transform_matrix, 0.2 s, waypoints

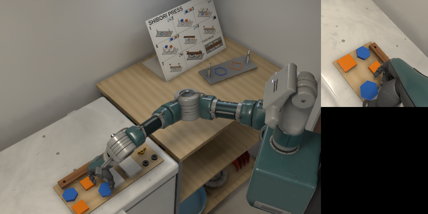R 586 145 66, -15 14 -98, 98 -9 -17, 40, tips 15 9 125, 15 85 125, 6 44 75, -10 40 66, -21 39 60. Base. Camera 117 753 1179, 27 -66 -70, -92 -38 0
matrix: 0.116 0.981 -0.154 0.586 0.986 -0.095 0.139 0.145 0.122 -0.168 -0.978 0.066; gripper: 0.040; thumb: 0.015 0.009 0.125; index: 0.015 0.085 0.125; middle: 0.006 0.044 0.075; ring: -0.010 0.040 0.066; little: -0.021 0.039 0.060
base: 0.000 0.000 0.000

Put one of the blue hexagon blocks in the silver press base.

matrix: 0.115 0.981 -0.155 0.587 0.987 -0.095 0.130 0.148 0.113 -0.168 -0.979 0.064; gripper: 0.041; ring: -0.010 0.041 0.066
